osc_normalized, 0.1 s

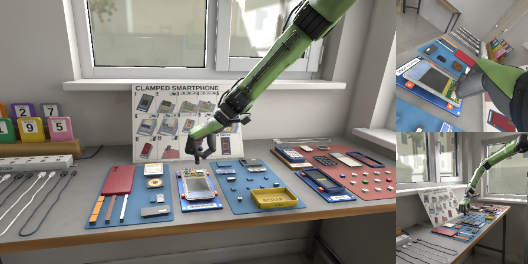R 266 -547 61, 9 0 -100, 100 -1 9, 0, tips 34 59 86, 17 51 125, 5 45 84, -10 42 85. Base. Camera 383 94 375, -16 -93 -32, -99 17 2

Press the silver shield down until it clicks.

[0.000, 0.000, 0.000, 0.000, 0.000, 0.000, 1.00, 0.000, 0.000, 0.000, 0.000, 0.000, 0.000, -0.002, -0.001, -0.015, 0.000, 0.000, 0.000, 0.000, 0.000, 0.000]
